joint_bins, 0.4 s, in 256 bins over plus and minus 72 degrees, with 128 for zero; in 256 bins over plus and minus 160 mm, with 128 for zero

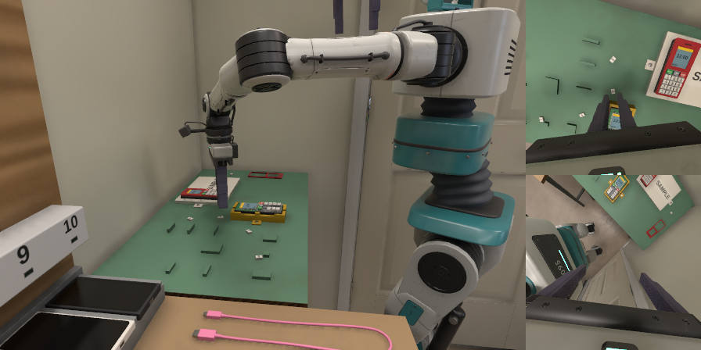R joints 153 7 -106 76 151 -108 0, 313 -27 504, -4 -11 -99, 92 -40 1, 128. L joints 89 58 -107 90 -90 72 -96, 480 360 50, -1 -1 -100, 80 -60 0, 19. Torso joints 388. Base. Camera -126 938 388, 60 -74 -30, -78 -63 0

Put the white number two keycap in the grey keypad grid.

128 128 128 128 128 128 128 255 123 126 128 123 127 124 126 37 128 128 128 128
